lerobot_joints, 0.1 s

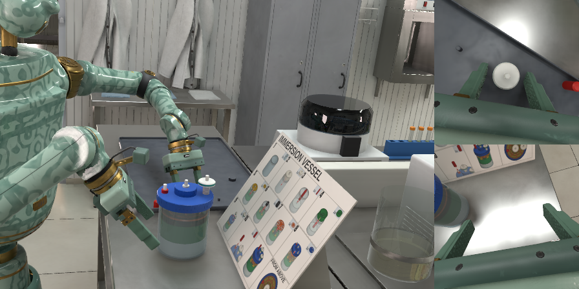R joints 55 47 -30 115 -152 101 -15, 557 -235 1042, 57 30 -76, 47 -88 0, 110. L joints 78 67 -87 120 -130 59 3, 488 236 909, 41 -33 -85, -64 -77 -1, 58. Torso joints 309. Base. Camera 900 -1082 1522, -24 92 -31, 96 28 9
{"right_j1.pos": 54.7, "right_j2.pos": 47.5, "right_j3.pos": -30.0, "right_j4.pos": 115.3, "right_j5.pos": -151.7, "right_j6.pos": 101.3, "right_j7.pos": -15.1, "right_grip.pos": 100, "left_j1.pos": 78.3, "left_j2.pos": 66.8, "left_j3.pos": -86.8, "left_j4.pos": 119.8, "left_j5.pos": -130.4, "left_j6.pos": 59.1, "left_j7.pos": 2.8, "left_grip.pos": 53, "t1.pos": 309.4, "forward.pos": 0.0, "left.pos": 0.0, "turn_left.pos": 0.0}

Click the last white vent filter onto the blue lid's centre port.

{"right_j1.pos": 54.7, "right_j2.pos": 47.5, "right_j3.pos": -30.1, "right_j4.pos": 115.3, "right_j5.pos": -151.7, "right_j6.pos": 101.3, "right_j7.pos": -15.1, "right_grip.pos": 100, "left_j1.pos": 78.4, "left_j2.pos": 66.7, "left_j3.pos": -86.7, "left_j4.pos": 119.8, "left_j5.pos": -130.4, "left_j6.pos": 59.2, "left_j7.pos": 2.9, "left_grip.pos": 17, "t1.pos": 309.4, "forward.pos": 0.0, "left.pos": 0.0, "turn_left.pos": 0.0}
